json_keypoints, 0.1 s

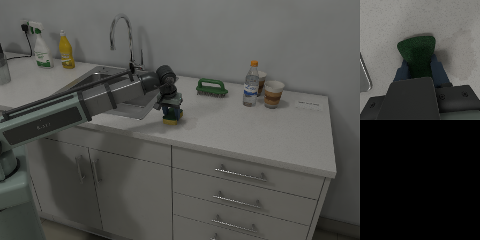R 753 -16 931, 20 19 -96, 71 -71 1, 41. Camera 266 -1102 1617, 37 77 -51, 90 -43 0
{"arm": {"points": [728.4, -39.4, 1046.5, 731.0, 5.5, 931.1, 774.2, -37.9, 931.4]}}

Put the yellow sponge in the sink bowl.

{"arm": {"points": [725.9, -25.2, 1062.5, 729.1, 19.0, 947.2, 770.4, -22.4, 947.3]}}
